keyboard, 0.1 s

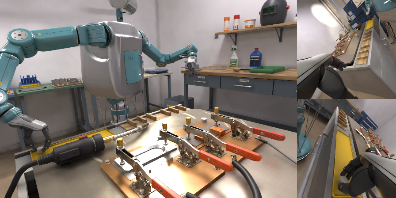R -428 319 623, 0 100 0, 99 0 12, 16, tips 15 32 124, 24 62 126, 6 63 125. L 286 165 1279, -3 98 -17, 16 18 97, 96, tips 15 12 123, 21 -106 124, 4 -106 125. Base. Camera 1119, -1 24 97, 100 6 0

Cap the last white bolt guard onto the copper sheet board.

R> d9 r13 s5 e2 x15
